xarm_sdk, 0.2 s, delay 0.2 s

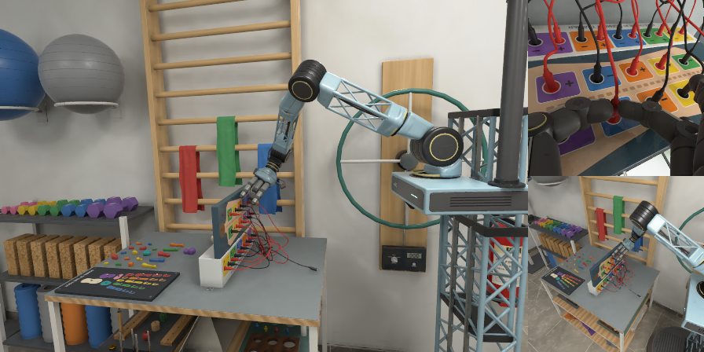R 756 -272 1053, 50 37 -78, -2 91 42, 4, tips 0 -15 157, 30 94 176, 0 12 161, -30 94 177. Camera 542 1211 1394, 10 -98 -15, -99 -10 -4
arm.set_servo_cartesian([755.6, -271.7, 1053.2, 152.0, 27.5, 167.6])
arm.set_gripper_position(21)
arm.move_thumb(0.0, -15.5, 157.3)
arm.move_index(30.3, 94.1, 176.5)
arm.move_middle(0.0, 11.6, 161.4)
arm.move_ring(-30.3, 94.2, 176.5)

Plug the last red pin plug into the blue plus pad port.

arm.set_servo_cartesian([761.9, -268.5, 1053.9, 151.6, 28.1, 168.7])
arm.set_gripper_position(0)
arm.move_thumb(0.0, 1.2, 145.7)
arm.move_index(30.3, 94.2, 176.4)
arm.move_middle(0.0, -15.5, 141.1)
arm.move_ring(-30.3, 94.1, 176.6)
